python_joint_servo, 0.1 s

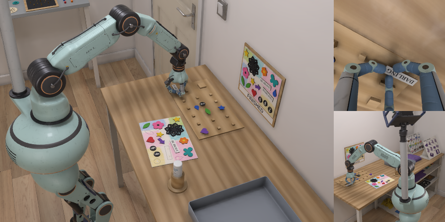R joints 6 57 74 1 43 -78, 599 -60 817, 1 0 -100, 31 95 0, 18, tips 0 -16 131, 16 8 132, -16 8 132. Torso joints 308. Base. Camera -369 -1191 1968, 47 60 -65, 78 -62 -1
arm.servo_j([0.097, 0.998, 1.298, 0.018, 0.747, -1.366])
arm.gripper.move(0.018)
arm.move_thumb(0.000, -0.016, 0.131)
arm.move_index(0.016, 0.008, 0.132)
arm.move_middle(-0.016, 0.008, 0.132)
torso.move(0.308)
base.move(0.000, 0.000, 0.000)

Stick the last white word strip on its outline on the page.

arm.servo_j([0.115, 0.950, 1.350, 0.021, 0.743, -1.377])
arm.gripper.move(0.004)
arm.move_thumb(0.000, -0.014, 0.131)
arm.move_index(0.011, 0.007, 0.130)
arm.move_middle(-0.010, 0.007, 0.130)
